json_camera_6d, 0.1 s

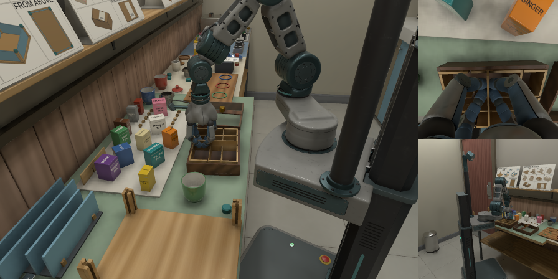R -24 10 989, 2 84 55, 77 -36 52, 7, tips 0 -13 156, 12 0 157, 0 13 156, -13 0 156. Base. Camera 600, -2 -84 -54
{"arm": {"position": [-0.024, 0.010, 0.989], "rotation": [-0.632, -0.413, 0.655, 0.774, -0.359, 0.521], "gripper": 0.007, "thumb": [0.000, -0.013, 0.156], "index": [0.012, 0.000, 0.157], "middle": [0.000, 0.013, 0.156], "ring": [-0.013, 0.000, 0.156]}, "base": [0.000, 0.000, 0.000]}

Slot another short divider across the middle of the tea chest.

{"arm": {"position": [-0.024, 0.011, 0.990], "rotation": [-0.632, -0.412, 0.656, 0.774, -0.359, 0.521], "gripper": 0.011, "thumb": [0.000, -0.016, 0.156], "index": [0.015, 0.000, 0.157], "middle": [0.000, 0.016, 0.156], "ring": [-0.016, 0.000, 0.156]}, "base": [0.000, 0.000, 0.000]}
